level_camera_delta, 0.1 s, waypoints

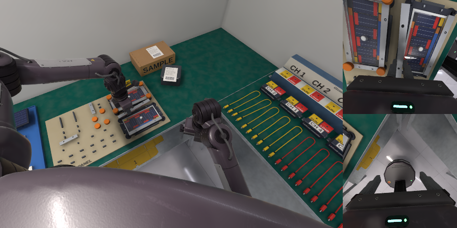R 102 578 235, 0 100 0, 98 0 -21, 110. L -226 657 422, 0 100 0, 60 0 -80, 16. Camera 720, 0 85 52, 100 0 0

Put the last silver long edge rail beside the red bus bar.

R500500500 L506502502500510500494
